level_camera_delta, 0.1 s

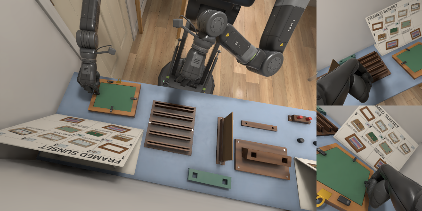R -288 650 320, -3 98 -21, -14 -21 -97, 0, tips 21 44 80, 17 47 124, 6 44 74, -10 40 66, -22 39 60. L 85 529 309, -26 96 4, 16 0 99, 0, tips 21 -44 80, 17 -48 124, 6 -44 74, -10 -40 67, -23 -39 60. Base. Camera 1446, 1 94 35, 100 -1 0

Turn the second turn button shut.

R502500497t500500500i500501500m500500500r500500501l500500500 L466509511501497504500t501500500i500499501m500500500r500500500l500500500 B500500500
